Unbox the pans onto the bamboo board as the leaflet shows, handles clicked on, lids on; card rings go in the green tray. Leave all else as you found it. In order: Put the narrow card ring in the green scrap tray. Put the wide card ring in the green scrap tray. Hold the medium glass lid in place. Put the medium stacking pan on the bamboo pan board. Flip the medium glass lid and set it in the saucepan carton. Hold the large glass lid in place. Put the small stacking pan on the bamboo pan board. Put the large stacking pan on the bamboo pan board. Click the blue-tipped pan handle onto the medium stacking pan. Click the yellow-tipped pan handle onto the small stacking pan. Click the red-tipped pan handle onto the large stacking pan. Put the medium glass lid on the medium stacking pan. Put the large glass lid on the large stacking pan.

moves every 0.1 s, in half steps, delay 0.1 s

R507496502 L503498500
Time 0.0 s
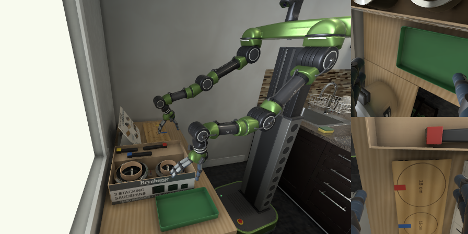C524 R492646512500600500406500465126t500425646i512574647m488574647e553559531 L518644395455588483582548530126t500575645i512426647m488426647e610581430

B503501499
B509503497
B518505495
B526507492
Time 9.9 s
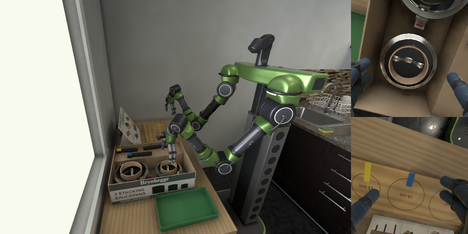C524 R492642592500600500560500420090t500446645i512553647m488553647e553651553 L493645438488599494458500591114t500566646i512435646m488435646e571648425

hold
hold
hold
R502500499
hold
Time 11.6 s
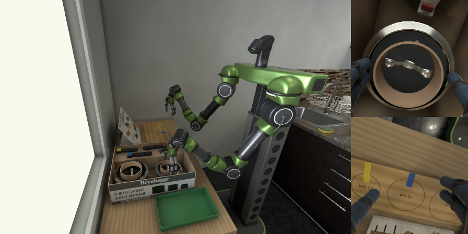C524 R492642592500600500560500420090t500446645i512553647m488553647e552652553 L495667439487599494458500591114t500566646i512435646m488435646e584656426

hold
Li500501500m500502500
Lt500491500i500510500m500510500
Lt500488500i500512500m500513500
Lt500489500i500512500m500507501
Lt500501500i500505500m500500501
Lt500497501i500501501m500506502
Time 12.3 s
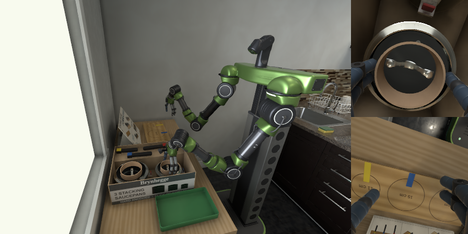C524 R492642592500600500560500420090t500446645i512553647m488553647e552652553 L495667439487599494458500591100t500560645i512448646m488438646e584656426

Lt500492501i500503500m500510501
Lt500487501i500507500m500513501
Lt500488501
L503490500t500489500i500512500m500510501
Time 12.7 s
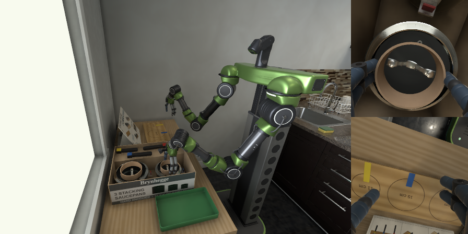C524 R492642592500600500560500420090t500446645i512553647m488553647e552652553 L495667439487599494458500591094t500556646i512447646m488443646e584656426

L501472502i500513501m500510501
L499440498i500514501
L496410493500498500500t500490501m500506501
L488396476500494500500
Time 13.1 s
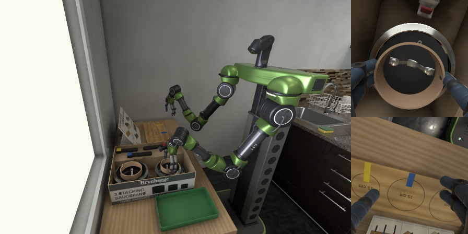C524 R492642592500600500560500420090t500446645i512553647m488553647e552652553 L495662439487599494458500591091t500555645i512447647m488446647e582655426

L472396455502488499500
L464414428502480499500
L463436402500474500500
L482462384500470500500
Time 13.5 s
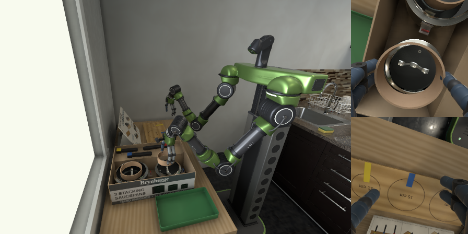C524 R492642593500600500560500420090t500446645i512553647m488553647e552652553 L491644432487599494452500587091t500555646i512448647m488446647e569648423

L508484374500468500500
L542508380500468500500
L569528390498470501500
L591542409498470501500
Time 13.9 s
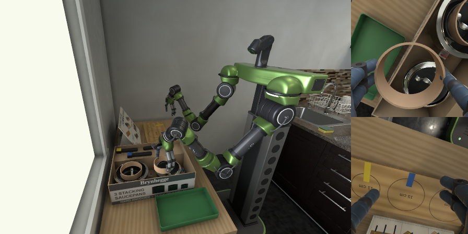C524 R492642592500600500560500420090t500446645i512553647m488553647e552652553 L491640410489599492435499576091t500555646i512448647m488446647e568646414

L605550426500472500500
L616554445499474498500
L624556460499476498500
L625552477499478498500
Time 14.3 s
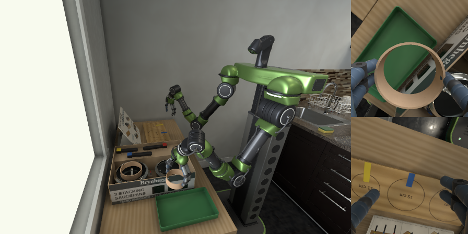C524 R492642592500600500560500420090t500446645i512553647m488553647e552652554 L509649396490599490423499564091t500555646i512448647m488446647e584655411

L623548489500480500500
L604540498499484498500
L578530502499488498500
L547518502
